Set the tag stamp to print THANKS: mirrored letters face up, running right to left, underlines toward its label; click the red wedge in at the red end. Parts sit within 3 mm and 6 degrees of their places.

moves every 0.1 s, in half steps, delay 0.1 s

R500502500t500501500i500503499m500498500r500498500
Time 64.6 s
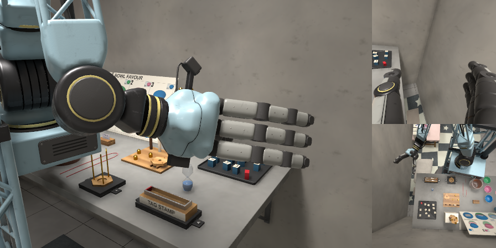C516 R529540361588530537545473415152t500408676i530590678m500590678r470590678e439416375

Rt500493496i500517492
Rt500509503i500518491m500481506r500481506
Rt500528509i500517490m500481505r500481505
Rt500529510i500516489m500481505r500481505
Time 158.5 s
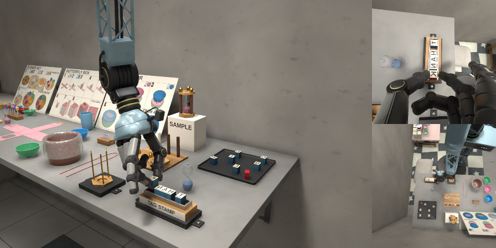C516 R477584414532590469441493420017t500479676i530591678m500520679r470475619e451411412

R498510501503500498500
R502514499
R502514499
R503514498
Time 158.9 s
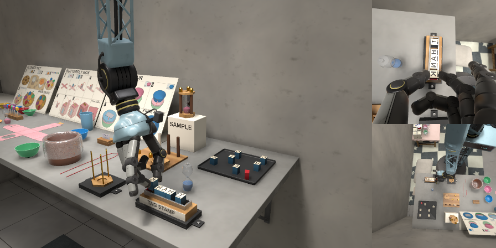C516 R477585415532590470441494420017t500479676i530591678m500520679r470475619e452412412

R502512499
R501512497
R501510497
R503508498
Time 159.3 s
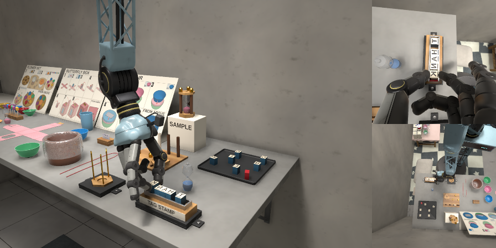C516 R478587414532590470441494420017t500479676i530591678m500520679r470475619e454414412

R507506496
R507504493
R509502492
R509502492
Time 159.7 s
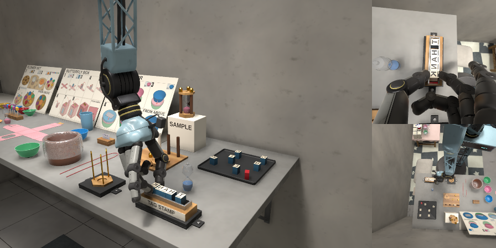C516 R479588413532590470441494420017t500479676i530591678m500520679r470475619e455415411

R510502494
R510502494
R510502494
R509502492
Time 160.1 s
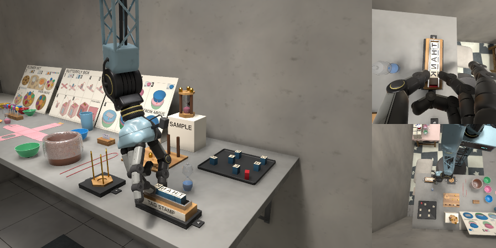C516 R481588412532590470441494420017t500479676i530591678m500520679r470475619e455415410

R508504495
R507506496
R503506498
hold
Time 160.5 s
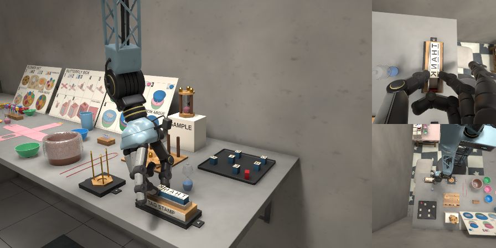C516 R483588411532590470441494420017t500479676i530591678m500520679r470475619e455415409

hold
Rt500493500m500505500
Rt500488500m500509500
Rt500484499m500510500
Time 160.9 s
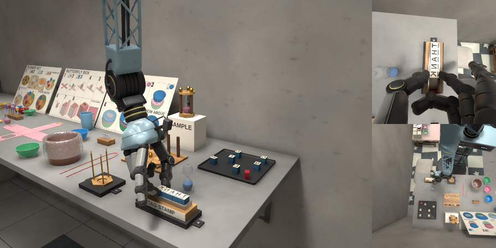C516 R483589411532590470441494420021t500477676i530591678m500521679r470475619e456415409

Rt500491500m500507500
Rt500501500m500499500
Rt500506500
Rm500496500
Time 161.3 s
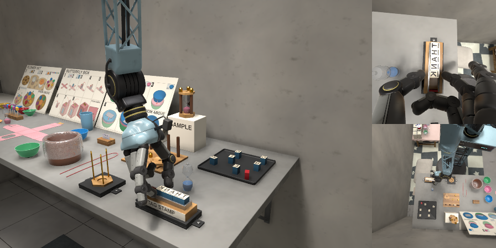C516 R483589411532590470441494420037t500468676i530591678m500528679r470475619e455415409

Rt500504500
hold
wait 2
R499496498
R498488497
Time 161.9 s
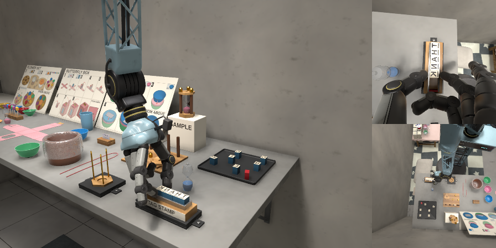C516 R483589411532590470441494420029t500473676i530591678m500525679r470475619e455415409

R498472497
R499458498500498500500
R502442503500490500500
R504436509500480500500
